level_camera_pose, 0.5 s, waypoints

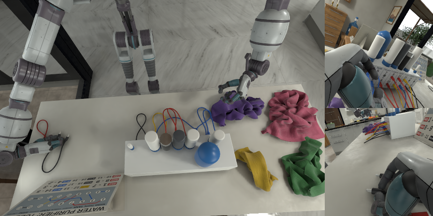R -674 969 281, 25 71 66, 96 -12 -24, 0, tips 27 44 134, 27 76 136, 9 54 92. L 255 780 433, -89 43 -13, -6 18 98, 12, tips 25 -36 133, 26 -81 135, 9 -54 93. Base. Camera 970, -5 90 43, 100 5 0
R331742320525571566596488476000t500500500i500500500m500500500 L564695358411543487494518598012t500500500i500500500m500500500 B500500500

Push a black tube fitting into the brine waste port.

R332735320527570566596487474000t501522487i504478488m500500495 L564695358411543487494517598012
